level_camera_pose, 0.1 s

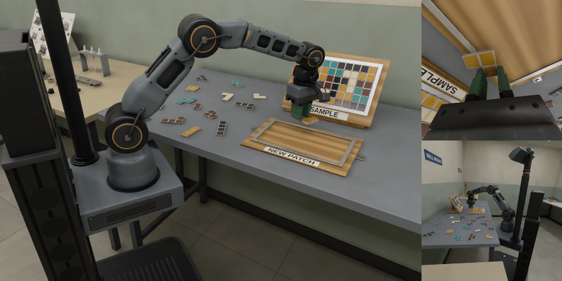R 284 440 939, 0 100 0, -86 0 -51, 23. Base. Camera 500, 0 50 87, 100 1 0
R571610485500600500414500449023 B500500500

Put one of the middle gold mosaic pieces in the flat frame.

R582611473501600500427500431000
